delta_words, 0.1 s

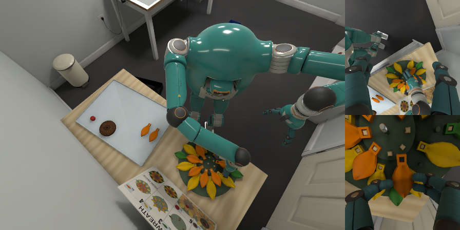R 240 893 121, 0 100 1, 33 0 94, 36, tips 0 -27 129, 12 26 130, -12 26 131. L 409 652 240, 1 100 0, 24 0 -97, 126, tips 0 75 145, 12 -74 147, -12 -74 147. Base. Camera 1711, -4 90 43, 100 5 0

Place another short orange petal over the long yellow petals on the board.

R down 3 near 1 tipaway 0 close 15t500503499i500498499m500497499 L right 0 B500500500
